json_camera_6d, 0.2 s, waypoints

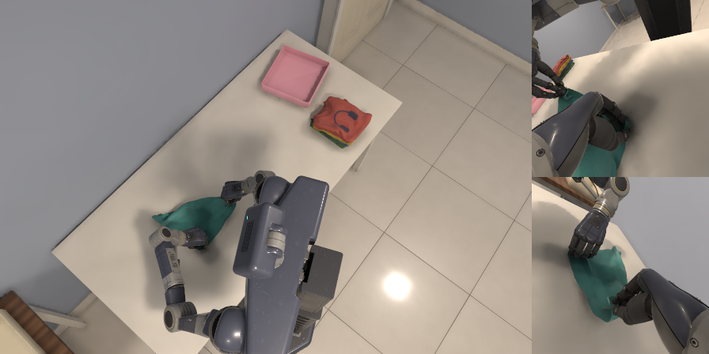R -153 104 1763, -20 41 89, -98 -2 -21, 0, tips 14 36 125, 21 50 125, 4 49 126, -13 47 121, -28 49 109. L -277 290 1761, 1 39 92, -96 27 -11, 8, tips 14 -33 124, 21 -59 125, 4 -54 126, -13 -51 122, -28 -53 109. Base. Camera 1747, 2 -41 -91
{"right": {"position": [-0.153, 0.104, 1.763], "rotation": [0.069, 0.911, -0.405, -0.978, -0.018, -0.209], "gripper": 0.000, "thumb": [0.014, 0.036, 0.125], "index": [0.021, 0.050, 0.125], "middle": [0.004, 0.049, 0.126], "ring": [-0.013, 0.047, 0.121], "little": [-0.028, 0.049, 0.109]}, "left": {"position": [-0.277, 0.290, 1.761], "rotation": [0.292, 0.878, -0.379, -0.956, 0.271, -0.109], "gripper": 0.008, "thumb": [0.014, -0.033, 0.124], "index": [0.021, -0.059, 0.125], "middle": [0.004, -0.054, 0.126], "ring": [-0.013, -0.051, 0.122], "little": [-0.028, -0.053, 0.109]}, "base": [0.000, 0.000, 0.000]}

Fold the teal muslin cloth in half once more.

{"right": {"position": [-0.153, 0.104, 1.763], "rotation": [0.069, 0.911, -0.405, -0.978, -0.018, -0.208], "gripper": 0.001, "thumb": [0.016, 0.052, 0.119], "index": [0.020, 0.040, 0.123], "middle": [0.004, 0.045, 0.124], "ring": [-0.013, 0.047, 0.121], "little": [-0.028, 0.049, 0.109]}, "left": {"position": [-0.277, 0.292, 1.763], "rotation": [0.295, 0.876, -0.381, -0.956, 0.275, -0.106], "gripper": 0.000, "thumb": [0.015, -0.038, 0.124], "index": [0.021, -0.055, 0.125], "middle": [0.004, -0.049, 0.125], "ring": [-0.013, -0.046, 0.122], "little": [-0.028, -0.048, 0.109]}, "base": [0.000, 0.000, 0.000]}
